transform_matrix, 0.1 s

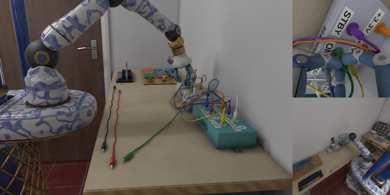R 653 214 933, 34 0 -94, 94 0 34, 5, tips 0 -7 130, 12 3 133, -12 5 134. Base. Camera 361 -862 1215, 8 95 -31, 100 -8 0
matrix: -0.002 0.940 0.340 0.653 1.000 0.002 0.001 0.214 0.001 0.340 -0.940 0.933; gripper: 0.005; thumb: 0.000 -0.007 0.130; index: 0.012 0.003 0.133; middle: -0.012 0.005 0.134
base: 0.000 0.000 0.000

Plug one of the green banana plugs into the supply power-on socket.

matrix: -0.002 0.941 0.338 0.653 1.000 0.002 0.002 0.214 0.001 0.338 -0.941 0.928; gripper: 0.000; thumb: 0.000 -0.002 0.127; index: -0.004 -0.003 0.122; middle: 0.005 -0.003 0.122
